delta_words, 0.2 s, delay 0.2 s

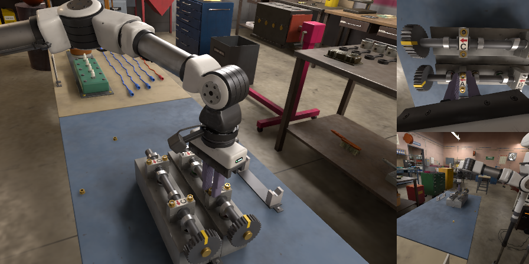R 52 404 440, -1 100 0, -65 -1 76, 17. Base. Camera 530, 3 52 85, 100 -6 0

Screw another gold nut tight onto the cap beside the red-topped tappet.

R right 0 tipaway 0 close 17 B500500500
